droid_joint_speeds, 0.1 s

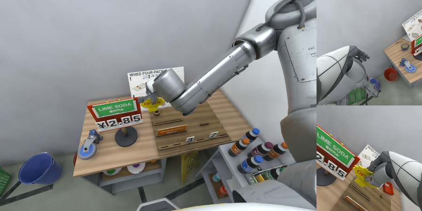R joints 97 53 -111 139 30 -73 117, 544 -75 1176, 11 0 -99, 99 13 11, 0, tips 17 42 133, 25 57 135, 6 55 135, -11 53 131. L joints -4 83 50 126 92 -100 30, 419 531 1414, 0 0 -100, -100 0 0, 104, tips 9 10 133, 25 -112 135, 7 -113 135, -11 -113 131. Torso joints 912. Base. Head -12 48. Camera 132 -14 1608, 65 -14 -75, -21 -98 0

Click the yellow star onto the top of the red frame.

[0.40, -0.48, 0.23, -0.17, 0.60, -0.12, 0.15, 1.00, 0.000, 0.000, 0.000, 0.000, 0.000, 0.000, 0.000, 0.000, 0.000, 0.000, 0.000, 0.000, 0.00, 0.01, 0.00, -0.01, 0.01, 0.00, 0.00, 0.00, 0.000, 0.000, 0.000, 0.000, 0.000, 0.000, 0.000, 0.000, 0.000, 0.000, 0.000, 0.000, -0.005, 0.000, 0.000, 0.00, 0.00, 0.00]
